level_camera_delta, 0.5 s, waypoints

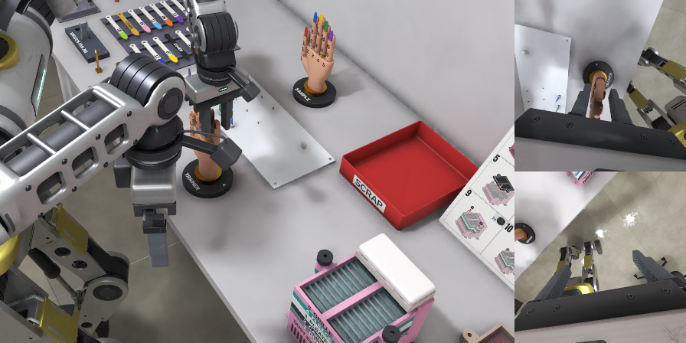R -89 601 487, 0 100 0, 10 0 -99, 110. L -34 779 866, 1 100 0, -83 0 -55, 32. Base. Camera 1758, 4 72 69, 100 -6 0

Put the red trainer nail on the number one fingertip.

R500500500 L500481500500500500500 B500500500
